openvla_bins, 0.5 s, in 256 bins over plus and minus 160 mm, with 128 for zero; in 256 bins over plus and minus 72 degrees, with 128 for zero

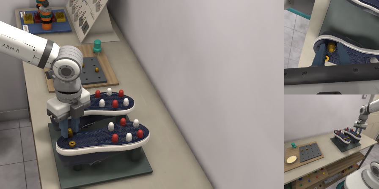R -204 101 1045, -10 80 60, 68 -38 62, 26. Base. Camera 1663, 10 -79 -60

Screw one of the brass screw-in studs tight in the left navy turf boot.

128 128 128 128 128 128 0 128 128 128
